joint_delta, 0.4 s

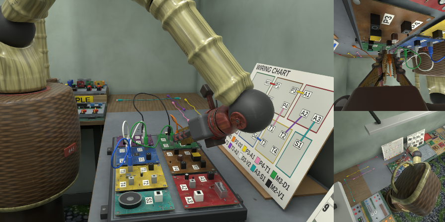R joints 15 55 25 57 27 99 19, 563 -9 896, -61 63 -48, -71 -70 -1, 11. Torso joints 256. Base. Camera 711 -701 1160, -25 93 -26, 96 26 1

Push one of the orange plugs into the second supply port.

R499499505504498483505490 B500500500
